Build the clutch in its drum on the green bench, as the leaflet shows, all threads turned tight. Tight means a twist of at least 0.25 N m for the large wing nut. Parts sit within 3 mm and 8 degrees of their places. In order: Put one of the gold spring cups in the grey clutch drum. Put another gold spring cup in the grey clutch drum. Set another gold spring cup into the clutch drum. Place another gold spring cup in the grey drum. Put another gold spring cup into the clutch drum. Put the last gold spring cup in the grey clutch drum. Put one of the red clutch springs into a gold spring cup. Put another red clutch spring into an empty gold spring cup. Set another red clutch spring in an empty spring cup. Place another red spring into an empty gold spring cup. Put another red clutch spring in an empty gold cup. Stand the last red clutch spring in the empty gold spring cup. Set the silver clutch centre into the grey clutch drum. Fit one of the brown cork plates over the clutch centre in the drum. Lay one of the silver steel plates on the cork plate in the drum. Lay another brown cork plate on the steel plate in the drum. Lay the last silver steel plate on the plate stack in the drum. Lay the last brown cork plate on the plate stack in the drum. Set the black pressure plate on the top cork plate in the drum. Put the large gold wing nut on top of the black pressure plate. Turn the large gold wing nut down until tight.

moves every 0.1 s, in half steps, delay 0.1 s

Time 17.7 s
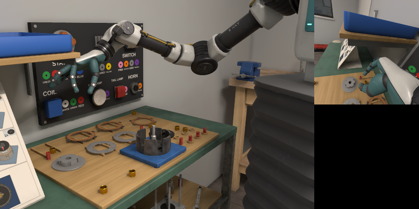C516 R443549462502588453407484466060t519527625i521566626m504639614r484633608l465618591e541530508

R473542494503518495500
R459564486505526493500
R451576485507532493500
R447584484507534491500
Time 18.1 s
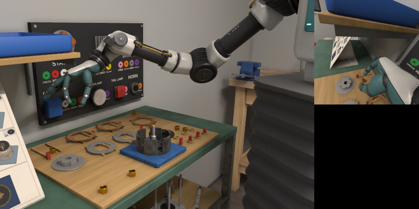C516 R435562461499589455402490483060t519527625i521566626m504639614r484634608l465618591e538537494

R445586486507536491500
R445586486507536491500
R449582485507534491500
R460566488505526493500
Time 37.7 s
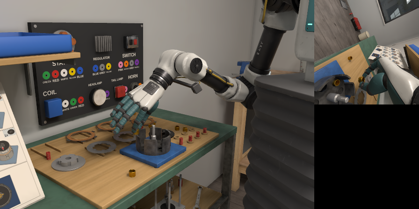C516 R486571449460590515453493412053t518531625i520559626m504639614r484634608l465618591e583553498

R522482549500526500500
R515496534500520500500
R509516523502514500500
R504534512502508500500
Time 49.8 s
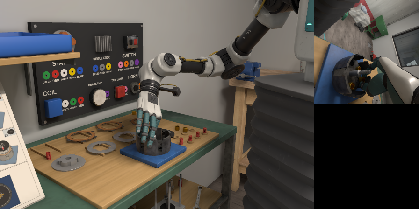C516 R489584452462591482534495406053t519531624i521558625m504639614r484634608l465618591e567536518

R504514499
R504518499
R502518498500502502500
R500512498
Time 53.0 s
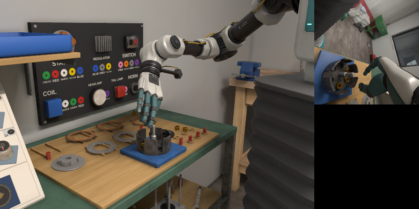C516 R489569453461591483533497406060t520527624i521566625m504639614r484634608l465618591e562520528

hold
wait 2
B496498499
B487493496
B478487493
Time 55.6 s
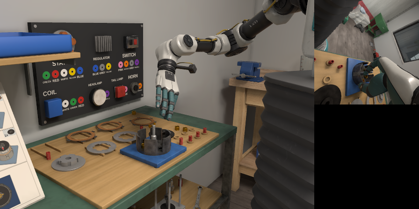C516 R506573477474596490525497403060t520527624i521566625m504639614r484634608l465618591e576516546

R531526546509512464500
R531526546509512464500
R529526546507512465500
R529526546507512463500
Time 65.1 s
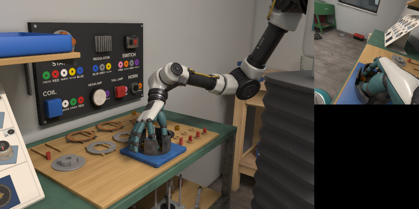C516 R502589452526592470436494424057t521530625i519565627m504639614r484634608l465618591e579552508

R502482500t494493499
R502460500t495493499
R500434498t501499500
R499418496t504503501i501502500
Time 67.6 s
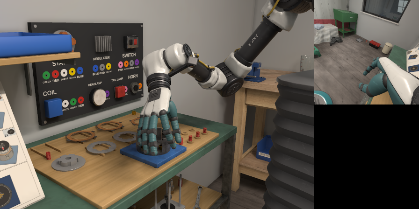C516 R510570413534592479461494408061t519527625i520567627m504639614r484634608l465618591e560547496

R502496498
R502486500
R503478504500496500500
R503482518500488500500
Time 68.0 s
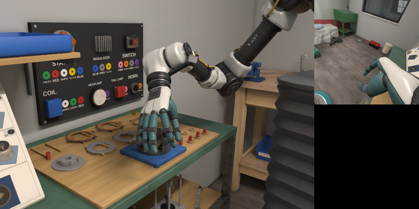C516 R510568414534592480462494408061t519527625i520567627m504639614r484634608l465618591e559546497

R505494532502480500500
R507500545502472500500
R506502554502466500500
R507502558502464502500
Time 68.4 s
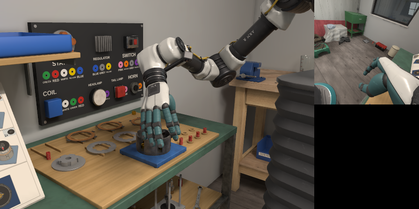C516 R511568423537592488481495402061t519527625i520567627m504639614r484634608l465618591e554538505

R509502557502464502500
R509502559504462499500
R509502559504462499500
R507502558504462499500
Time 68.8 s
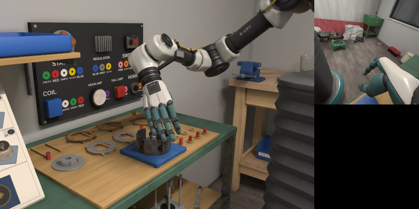C516 R512569437538592500509497400061t519527625i520567627m504639614r484634608l465618591e550530511

R509502557502464500500
R509502559502464500500
R509504561504464499500
R509506563504466499500
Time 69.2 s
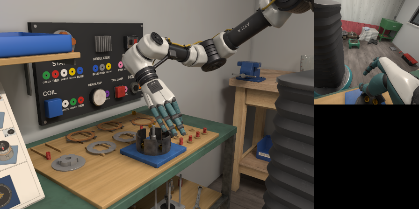C516 R513570450537592512535498406061t519527625i520567627m504639614r484634608l465618591e548527512

R510508565502470500500
R509514572502474500500
R508518578502480500500
R508524584502486502500
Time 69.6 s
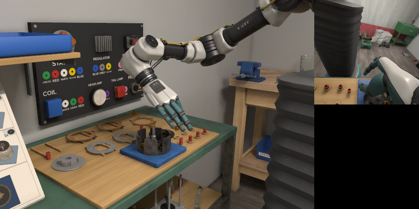C516 R515573466534592520553499415061t519527625i520567627m504639614r484634608l465618591e549521518

R507528590502492502500
R508532594502496500500
R506534596
R506534596
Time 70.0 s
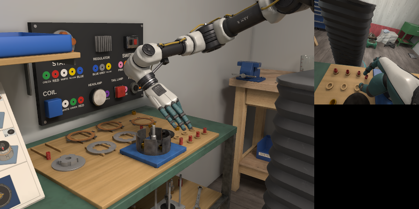C516 R515581487533592522556500417061t519527625i520567627m504639614r484634608l465618591e550510526

R506534594
R508528578
R506518556
R504506528
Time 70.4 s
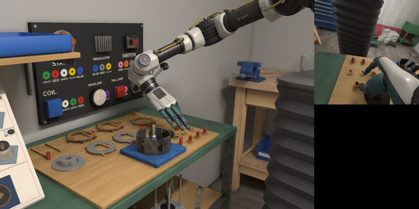C516 R516588504533592522556500417061t519527625i520567627m504639614r484634608l465618591e551506529

hold
R502496498
hold
R502500498
R506510497
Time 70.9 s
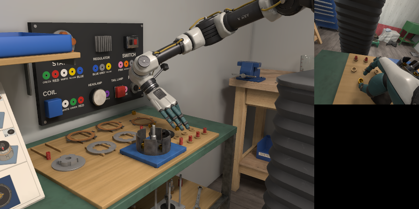C516 R516588505533592522556500417061t519527625i520567627m504639614r484634608l465618591e551506529

R508520499
R506526499
R504524499
R504514497
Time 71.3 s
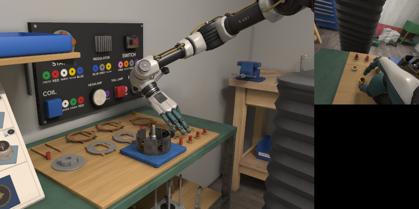C516 R517593505533592522556500417061t519527625i520567627m504639614r484634608l465618591e553513527

hold
hold
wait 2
Rt500505500i501494499
hold
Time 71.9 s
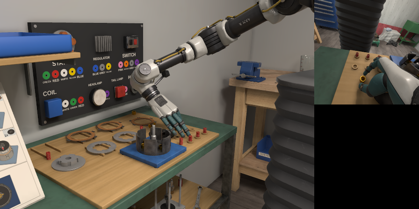C516 R517594505533592522556500417061t519527625i520567627m504639614r484634608l465618591e554514527

hold
Ri500495500
Rt500502500
Ri500496500
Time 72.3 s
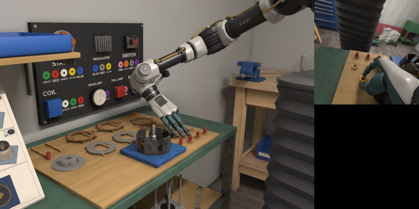C516 R517594505533592522556500417054t519531625i521561626m504639614r484634608l465618591e554514527

Rt501504499i499493498
Rt501505498
Rt501506498i499495498
hold
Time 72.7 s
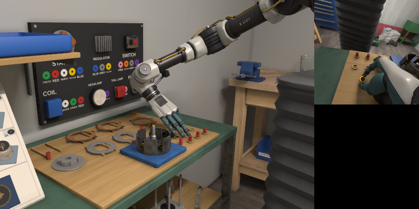C516 R517594505533592522556500417053t520531625i521559626m504639614r484634608l465618591e554514527

Ri500497499
hold
R502494498
R502484498
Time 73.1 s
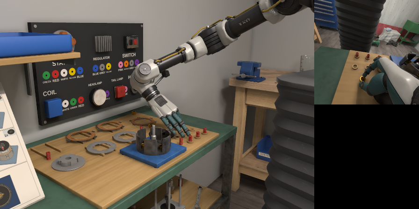C516 R517594505533592522556500417053t520531625i521560626m504639614r484634608l465618591e554514527

R502470498
R501456496
R499450492
R495456481500502500500
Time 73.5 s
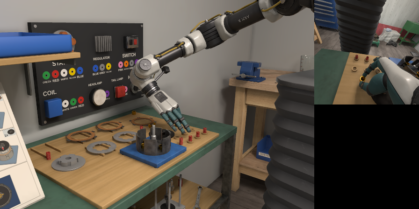C516 R517588505532592522556500417053t520532625i521560626m504639614r484634608l465618591e551503530

R491466465498506500500
R485470442498510500500
R478468422498512500500
R475466411500514500500
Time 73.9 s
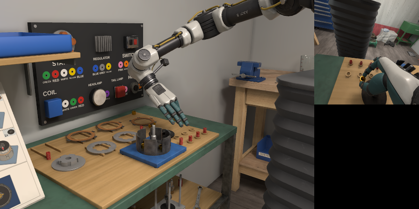C516 R514581495533592520552500415053t520532625i521560626m504639614r484634608l465618591e549503529

R472464405500514500500
R472464405498514500500
R472466405498514500500
R473470411498512500500
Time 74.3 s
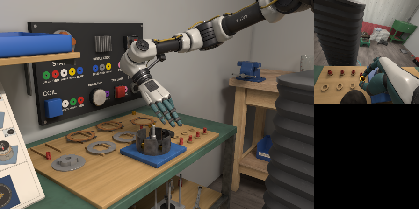C516 R508574475535592515543499410053t520532625i521560626m504639614r484634608l465618591e547515521

R476474419498512500500
R483486440498510500500
R490502459500506500500
R494520477500504500500
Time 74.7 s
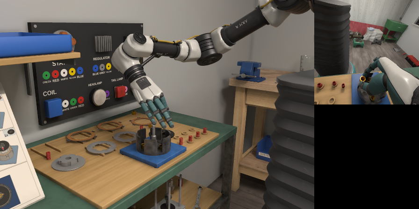C516 R504570460536592512535498407053t520532625i521560626m504639614r484634608l465618591e545525511

R498534486
R501550494
R501558496500500502500
R502546498
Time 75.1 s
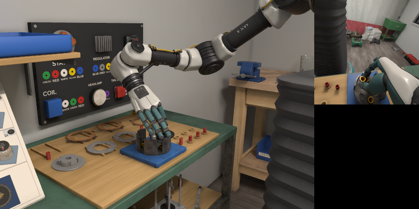C516 R503580457537592511534498406053t520532625i521560626m504639614r484634608l465618591e547532504

R502528500
R502512500
hold
hold
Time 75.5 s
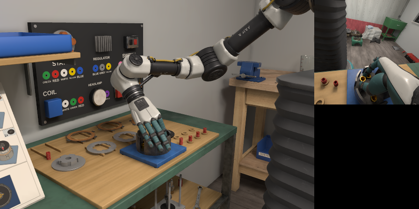C516 R503586457536592511534498406053t520532625i521560626m504639614r484634608l465618591e547534502

hold
hold
R500506502497500496500
R499516504497502494500
R500518502
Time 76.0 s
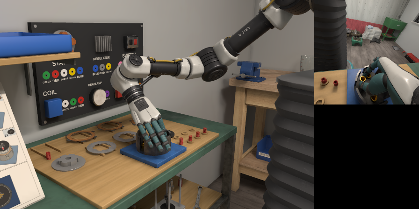C516 R503587458538592510534496406053t520532625i521560626m504639614r484634608l465618591e547535501

R502514500
hold
Rt499500501i500497499
Rt497500501i500496499
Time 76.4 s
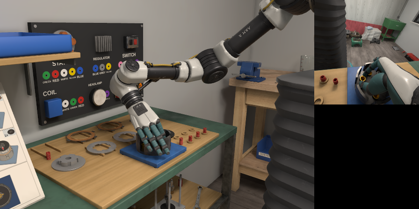C516 R502589458539592510533496406052t521532624i521560626m504639614r484634608l465618591e547536500

Rt497501500i501495498
Rt495500501i501494498
Rt495493501i500502500
Rt494489500i499504500
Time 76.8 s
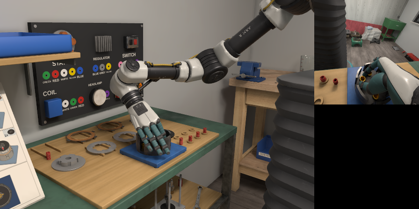C516 R503589458539592510533496406053t520532625i522560626m504639614r484634608l465618591e547536500

R502504500t495492500i498504500
Rt496493499i498505500
Rt496491499i500502500
Rt497489500
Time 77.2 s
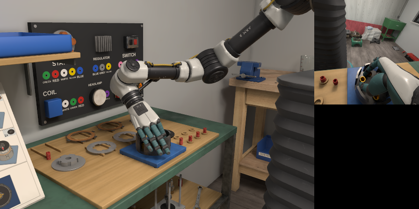C516 R503589458539592510533496406058t519529624i520566626m504639614r484634608l465618591e547536500

Rt497487501i501499501
Rt499494501
Rt500500501i500499500
Rt501506501
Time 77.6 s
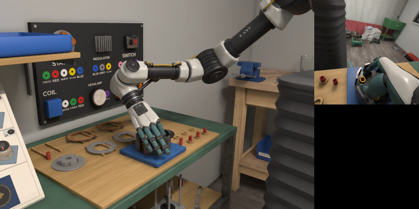C516 R503589458539592510533496406063t519524624i521565627m504639614r484634608l465618591e547536500

Rt501505501
Rt501505501
Rt499503501
R506500497t498499501
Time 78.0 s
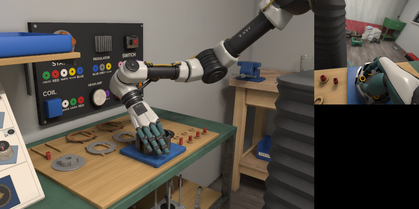C516 R502589458538592510533496406058t521529625i521565626m504639614r484634608l465618591e547536500

R506482497t498495501
R504460499t497492501
R502434500t499496500
R502418500t500501499i500501500
